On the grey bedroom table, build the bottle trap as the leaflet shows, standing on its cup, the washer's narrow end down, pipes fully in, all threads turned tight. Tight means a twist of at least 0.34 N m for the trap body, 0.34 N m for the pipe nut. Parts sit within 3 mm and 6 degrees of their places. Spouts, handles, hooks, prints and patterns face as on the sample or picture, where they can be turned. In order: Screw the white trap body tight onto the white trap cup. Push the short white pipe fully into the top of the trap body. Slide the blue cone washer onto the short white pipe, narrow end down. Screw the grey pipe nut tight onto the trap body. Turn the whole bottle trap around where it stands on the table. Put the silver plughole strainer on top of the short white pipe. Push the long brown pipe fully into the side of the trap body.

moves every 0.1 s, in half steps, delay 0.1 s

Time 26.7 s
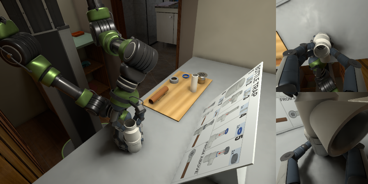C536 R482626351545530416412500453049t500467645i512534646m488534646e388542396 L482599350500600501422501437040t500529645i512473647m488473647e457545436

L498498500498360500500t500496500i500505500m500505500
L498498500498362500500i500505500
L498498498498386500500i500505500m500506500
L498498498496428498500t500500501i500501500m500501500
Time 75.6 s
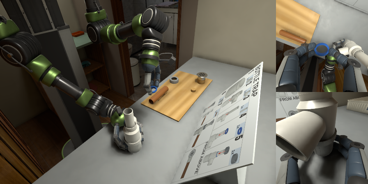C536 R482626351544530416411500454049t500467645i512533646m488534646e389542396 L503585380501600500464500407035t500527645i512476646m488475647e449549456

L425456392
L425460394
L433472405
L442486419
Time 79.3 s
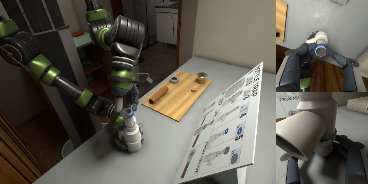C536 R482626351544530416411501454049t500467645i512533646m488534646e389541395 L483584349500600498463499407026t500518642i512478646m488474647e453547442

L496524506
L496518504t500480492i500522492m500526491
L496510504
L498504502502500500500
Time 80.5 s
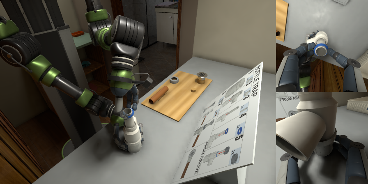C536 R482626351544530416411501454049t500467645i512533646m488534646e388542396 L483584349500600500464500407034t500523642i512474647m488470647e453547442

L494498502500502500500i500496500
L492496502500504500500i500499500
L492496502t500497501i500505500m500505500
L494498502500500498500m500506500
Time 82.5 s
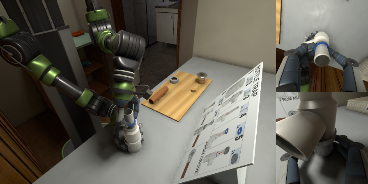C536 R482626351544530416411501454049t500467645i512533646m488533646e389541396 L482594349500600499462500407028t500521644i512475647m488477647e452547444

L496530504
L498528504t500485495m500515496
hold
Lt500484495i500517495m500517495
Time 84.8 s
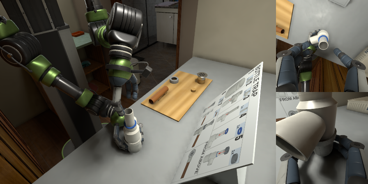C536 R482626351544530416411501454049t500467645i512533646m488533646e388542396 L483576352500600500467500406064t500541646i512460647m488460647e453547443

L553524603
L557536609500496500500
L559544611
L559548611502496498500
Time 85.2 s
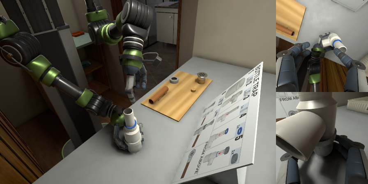C536 R482626351544530416411501454049t500467645i512533646m488533646e388542396 L493579370500600499469499405063t500541646i512460647m488460647e449549455

L557548611502496498500
L557548611
L557546611500496500500
L559548611
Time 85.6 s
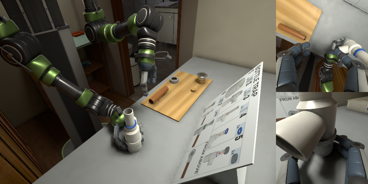C536 R482626351544530416411501454049t500467645i512533646m488533646e388542396 L502587387500600500471500404063t500541646i512460647m488460647e444549460

L559548609500496498500
L557548609502496498500
L557546609502496498500
L557546611502496498500
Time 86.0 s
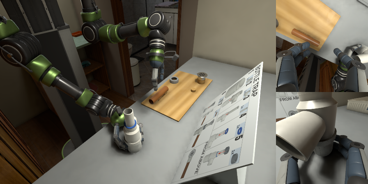C536 R482626351544530416411501454049t500467645i512533646m488533646e389542396 L513595406500600499473499404063t500541646i512460647m488460647e441549462

L559546611502496498500
L559546611502496498500
L559546609502496500500
L559546611502496500500
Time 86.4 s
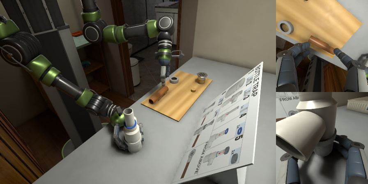C536 R482626351544530416411501454049t500467645i512533646m488533646e389542396 L523604425500600499475499403063t500541646i512460647m488460647e443549460

L559546611
L557546609502496498500
L551544599
L544540584
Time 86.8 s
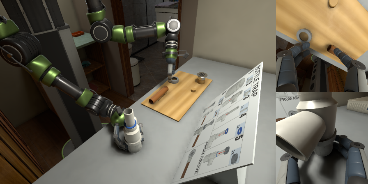C536 R482626351544530416411501454049t500467645i512533646m488533646e388542396 L534612444500600499477499403063t500541646i512460647m488460647e452549460

L529534560
L516528535502498500500
L505516514
hold
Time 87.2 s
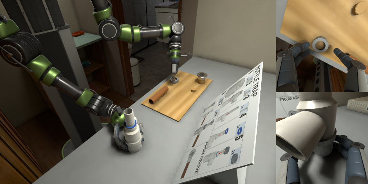C536 R482626351544530416411500454049t500467645i512533646m488533646e388542396 L540619456500600500478500402063t500541646i512460647m488460647e459548462

hold
hold
L498506502
L500514504
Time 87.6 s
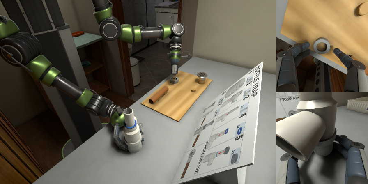C536 R482626351544530416411501454049t500467645i512533646m488533646e388542396 L540620456500600500479500402063t500541646i512460647m488460647e460548462

L500526504
L500532504t500496500i500504500m500504500
L498532504t500495500i500505500m500505500
L498524502t500495500i500505500m500505500
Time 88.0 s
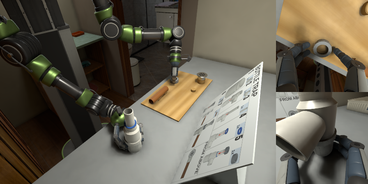C536 R482626351544530416411501454049t500467645i512533646m488533646e388542396 L541625457500600500479500402058t500538646i512463647m488463647e462547463

L498514502498500498500t500495500i500505500m500505500
L498506500t500495500i500505500m500505500
Lt500495500i500505500m500505500
L498506498500500500500t500495500i500505500m500505500
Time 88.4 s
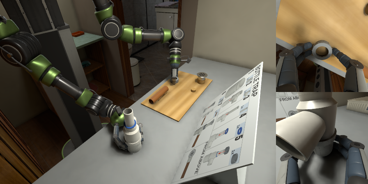C536 R482626351544530416411501454049t500467645i512533646m488533646e389541396 L541626457501600500479500402052t500535646i512466647m488465647e462547463

Lt500495500i500505500
Lt500495500i500505500m500505500
Lt500498500i500505500m500505500
Lt500499500i500501500m500505500
Lt500496499i500503499m500502499
L496504500t500491498i500506499m500505499
L496496500t500485496i500510498m500509498
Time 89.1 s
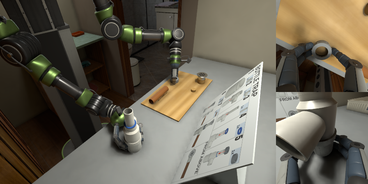C536 R482626351544530416411501454049t500467645i512533646m488533646e389541396 L541626457501600500479500402047t500533646i512469647m488468647e462547463

L496482500m500510498
L492458494i500511498
L487434483500498500500m500511498
L474420459500496500500
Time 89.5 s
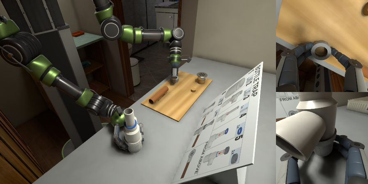C536 R483626351544530416411500454049t500467645i512533646m488533646e388542396 L541624457501600500479500402044t500530645i512470647m488468646e461547462

L461418436500494500500
L452422415500492500500
L447428405500492500500
L443434399498490500500
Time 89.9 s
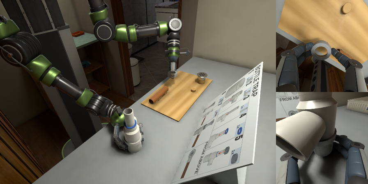C536 R482626351544530416411501454049t500467645i512533646m488533646e388542396 L536611448501600500482501402044t500530645i512470647m488468646e452549460

L441438397498490500500
L441442397498490500500
L441442397498492500500
L441444397498492500500
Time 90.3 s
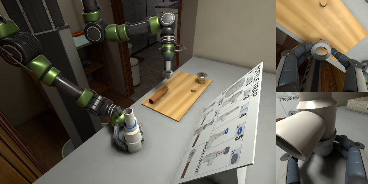C536 R482626351544530416411501454049t500467645i512533646m488533646e389542396 L526600430501600501488501401044t500530645i512470647m488468646e442549460

L441446395498490500500
L439448395498490500500
L439450393498490500500
L439450393498490500500
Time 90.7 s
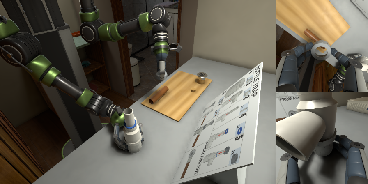C536 R482626351544530416411500454049t500467645i512533646m488533646e389542396 L515589409501600501494501400044t500530645i512470647m488468646e438549463

L439452393498490500500
L439454391498490500500
L437458391498490500500
L437460391498490500500
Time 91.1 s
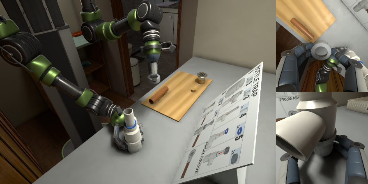C536 R482626351544530416411500454049t500467645i512533646m488533646e389541396 L506582393501600501499501400044t500530645i512470647m488468646e441549463

L437462391498490502500
L437464389498490502500
L437470389500490500500
L437478389500490500500
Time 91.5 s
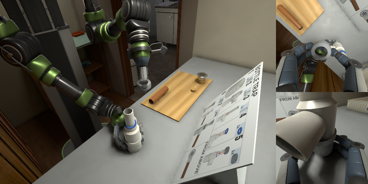C536 R482626351544530416411501454049t500467645i512533646m488533646e389542396 L496576374501600500505500400044t500530645i512470647m488468646e446549457

L439488395498490500500
L448504411498492500500
L459518432498494500500
L474528459
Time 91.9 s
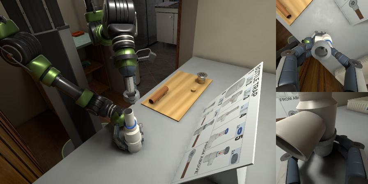C536 R482626351544530416411501454049t500467645i512533646m488533646e389542396 L486574355501600501511500401044t500530645i512470647m488468646e450548447

L485528479
L494520494
hold
hold
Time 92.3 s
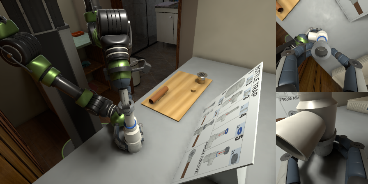C536 R482626351544530416411501454049t500467645i512533646m488533646e388542396 L483578350501600500512500401044t500530645i512470647m488468646e450547444

hold
L500504500502500500500
L500510498504500500500
L500518498
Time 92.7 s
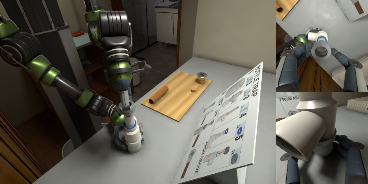C536 R482626351544530416411501454049t500467645i512533646m488533646e388542396 L483579350501600501512501401044t500530645i512470647m488468646e450547444

L500524500
L498534502
L498544502
L498552502
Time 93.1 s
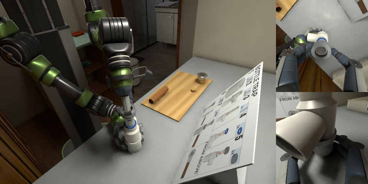C536 R482626351544530416411501454049t500467645i512533646m488533646e388542396 L483585349501600502512502401044t500530645i512470647m488468646e450547445

L498554502
L498552502
L498546502
L498534500
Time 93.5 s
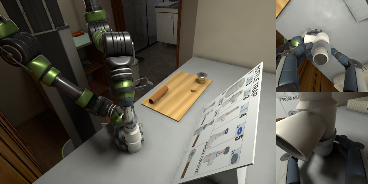C536 R482626351544530416411501454049t500467645i512533646m488533646e388542396 L483593349501600502512502401044t500530645i512470647m488468646e450548446

L498522500
hold
hold
Lt500489498i500512497
hold
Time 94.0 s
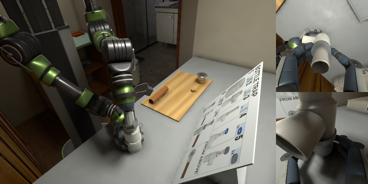C536 R482626351544530416411501454049t500467645i512533646m488533646e389541396 L483597349501600502512502401044t500530645i512470646m488468646e450548446

hold
L498502500500546500500
L496502500500592498500
L496502500500628500500
L496502500498638500500
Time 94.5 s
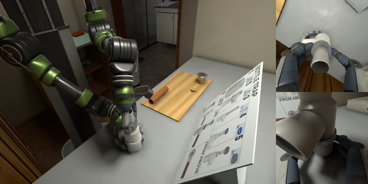C536 R482626351544530416411501454049t500467645i512533646m488533646e389541396 L483597349502600502472503404044t500530645i512470646m488469646e451547444

L496500500498640502500
L496500500500642502500
L496500500500642500500
L496500500500628502500t500492499i500508499m500507499
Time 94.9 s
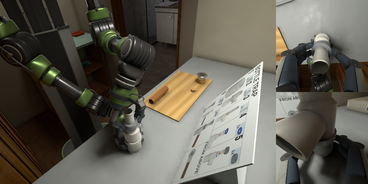C536 R482626351544530416411501454049t500467645i512533646m488533646e389541396 L483597349503600500416502446044t500530645i512470646m488469646e456545437

L496500500500550502500t500497500i500503500m500503500
L498500500502460502500t500501500i500499500m500499500
L500500502502392502500t500502500i500498500m500498500
Rt500531491i500471491m500472491 L500500504500368502500t500503500i500497500m500497500
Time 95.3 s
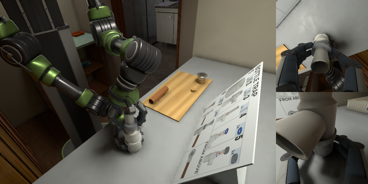C536 R482626351544530416411501454049t500467645i512533646m488533646e388542396 L483597349502600500406502465047t500532645i512469647m488467646e459543432

L500498504498362502500
L498496502498360502500
L496494502498360502500t500501500m500501500
L496496500496376502500t500496500i500504500m500504500
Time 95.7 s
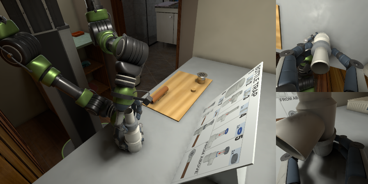C536 R482626351544530416411501454049t500466645i512533646m488533646e388542396 L483597350501600501462502408051t500534645i512467647m488465646e453547442

L496496500496452500500i500505500m500505500
L496498500498542500500t500495500m500505500
L496498500500608500500t500499500i500501500m500501500
L498498500500634500500t500495499i500504499m500503499
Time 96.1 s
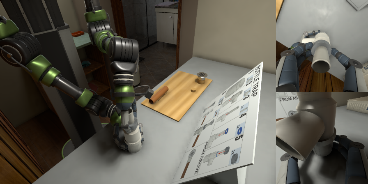C536 R482626351544530416411501454049t500466645i512533646m488533646e388542396 L483597350500600501481501402046t500532645i512468647m488468647e450548446

L498498500498640500500t500490498i500508498m500506499
L498498500498640502500t500488497i500510498m500509498
L496498500500640502500
L496498500500624502500t500491498i500508499m500507499
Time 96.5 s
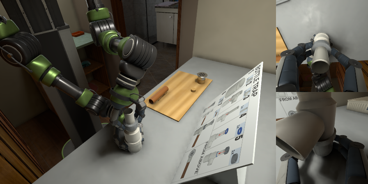C536 R482626351544530416411501454049t500466645i512532646m488533646e389542396 L483597350501600500415500447044t500530645i512469647m488468646e456545437

L498496500500548502500t500497500i500503500m500502500
L498498500500460500500t500501500i500499500m500499500
L498498502502392500500t500503500i500498500m500498500
L498498502500366500500t500503500i500497500m500497500
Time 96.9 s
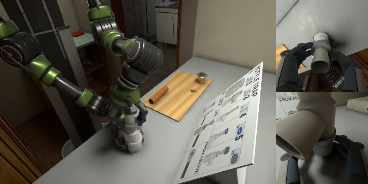C536 R482626351544530416411501454049t500466645i512532646m488533646e388542396 L483597349500600500406500465047t500531645i512468647m488467647e459543431

L498498502500360500500
L498498500498360500500
L498498500498360498500t500502500m500501500
L498498498498376498500t500496500i500505500m500504500
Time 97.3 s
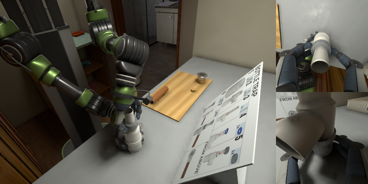C536 R482626351544530416411501454049t500466645i512532646m488533646e388542396 L483597350500600501462501408051t500533645i512465647m488465646e453547442

L498498500498454498500m500505500
L498500500498542500500i500505500m500505500
L498500502498608500500t500500501i500501500m500501500
L498500500498634500500t500495499i500504499m500503499
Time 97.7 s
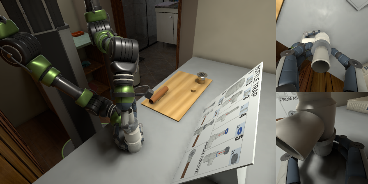C536 R482626351544530416411501454049t500466645i512532646m488533646e388542396 L483597350500600501481501402047t500532645i512468647m488468647e450548446

L498498500498640500500t500490498i500507498m500506499
L498498500500640502500t500487496i500510497m500508498
L496498500500640502500t500488497i500510498
Rt500533489i500473491 L496498500502626502500t500491498i500508499m500507499
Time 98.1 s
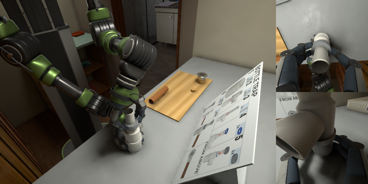C536 R482626351544530416411501454049t500466645i512532646m488533646e389542396 L483597350501600500415501447044t500530645i512468646m488469646e456545437

L496496500500548502500t500498500i500503500m500502500
L498498500502460500500t500502500i500499500m500499500
L498498502500392500500t500503500i500498500m500498500
L498498502500366500500t500503500i500497500m500497500
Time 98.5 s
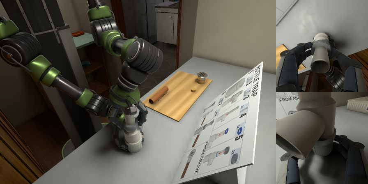C536 R482626351544530416411501454049t500466645i512532646m488533646e388542396 L483597349501600500406501465047t500531645i512467647m488467646e459543431

L498498502500360500500t500502500
L498498502500360500500i500499500
L498498500498362500500t500502500m500501500
L498498500496376500500t500496500i500504500m500504500
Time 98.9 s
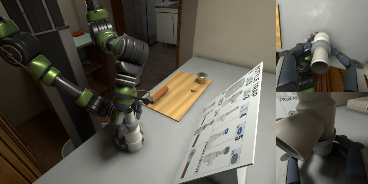C536 R482626351544530416411501454049t500466645i512532646m488533646e388542396 L483597350500600502462501407052t500534645i512465647m488465646e453547442

L496498500496454500500i500505500m500505500
L496500500498542500500i500505500m500505500
L496500500500608500500t500500501i500501500m500501500
L498500500500634500500t500495499i500504499m500503499
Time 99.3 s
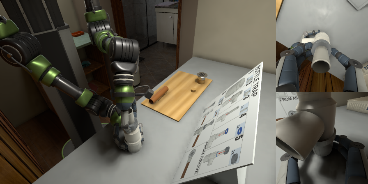C536 R482626351544530416411501454049t500466645i512532646m488533646e389542396 L483597350500600501472501404047t500532645i512468647m488468647e451547445

L498498500500640500500t500490498i500507499m500506499
L498498500498642500500t500487497i500510498m500508499
L496498500500640502500m500508499
L496498502500626502500t500491498i500508499m500507499
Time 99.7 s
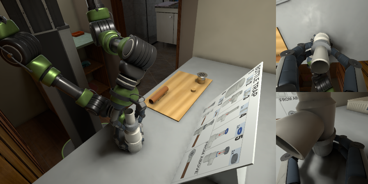C536 R482626351544530416411501454049t500466645i512532646m488533646e389542396 L483597350501600500415501447045t500530645i512468647m488469646e456545437

L498496500502548502500t500498500i500503500m500502500
L498498500500460502500t500501500i500499500m500499500
L498498500500392502500t500503500i500498500m500498500
L498498504500366500500t500503500i500497500m500497500
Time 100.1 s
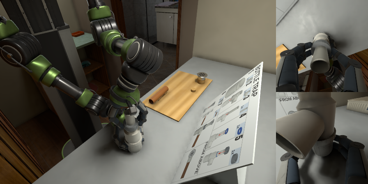C536 R482626351544530416411501454049t500466645i512532646m488533646e388542396 L483597349500600500406500465047t500531645i512467647m488467647e459543431

L498498502500362500500
L498498502500360500500i500499500
L498498500498360500500t500502500m500501500
L498498500498376500500t500496500i500505500m500504500
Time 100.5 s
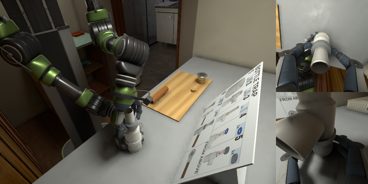C536 R482626351544530416411501454049t500466645i512532646m488533646e388542396 L483597350500600501462501407051t500533645i512465647m488465647e453547442

L496498500498454498500t500495500m500505500
L496498500498542498500i500505500m500505500
L496500500500608500500t500499500i500501500m500501500
L498500500500634500500t500495499i500505499m500503500
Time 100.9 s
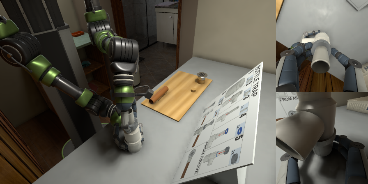C536 R482626351544530416411501454049t500466645i512532646m488532646e388542396 L483597350500600501481501402046t500531646i512467647m488468647e450548446

L498498500500640502500t500490497i500508498m500507498
L498498500498640502500t500487497i500510498m500509498
L496498500500640502500t500488497m500509498
L496498500500626502500t500491498i500508499m500507499
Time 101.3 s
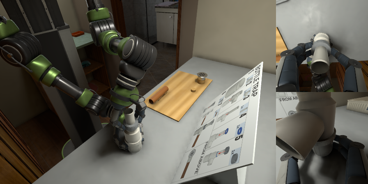C536 R482626351544530416411501454049t500466645i512532646m488533646e389542396 L483597350501600500415501447044t500530645i512468647m488468646e456545437

L496498500500548502500t500497500i500503500m500503500
L498498500500460502500t500501500i500499500m500499500
L498498502500392500500t500503500i500498500m500498500
L498498504500368500500t500503500i500497500m500497500
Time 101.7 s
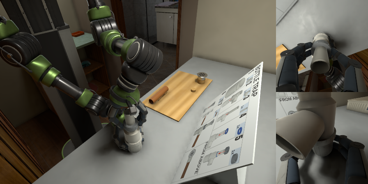C536 R482626351544530416411501454049t500466645i512532646m488533646e388542396 L483597349500600500406500465047t500531645i512467647m488467647e459543431

L498498502500360500500
L498498502500360500500t500496500i500505500m500501500
L498498500498360500500m500501500
L498498500498368500500t500495500m500501500
